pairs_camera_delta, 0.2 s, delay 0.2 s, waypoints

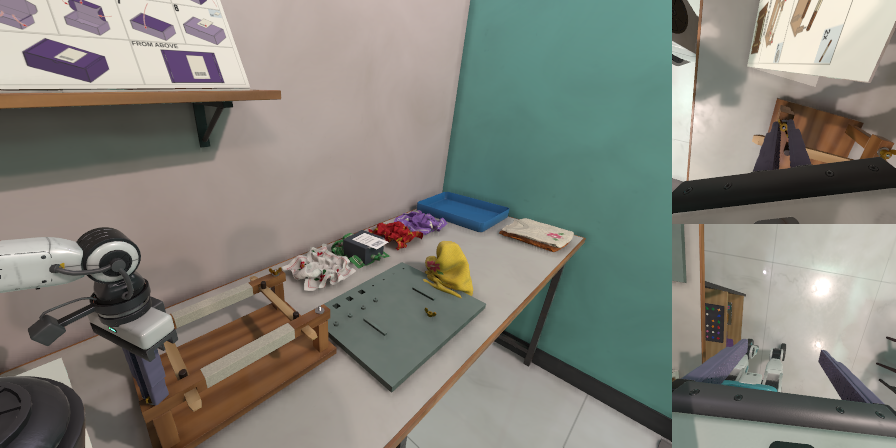R 356 168 105, 0 91 41, 66 31 -69, 128. L -300 276 514, 0 91 41, -90 -18 40, 13. Base. Head 49 24. Camera 612, 0 -91 -41

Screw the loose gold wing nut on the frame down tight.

R: position x=+0 y=+0 z=-1 | L: position x=+0 y=+1 z=+0 rotation rx=+0.0 ry=+0.4 rz=+0.1 grip=+31 | base forward=+0 left=+0 turn_left=+0.0
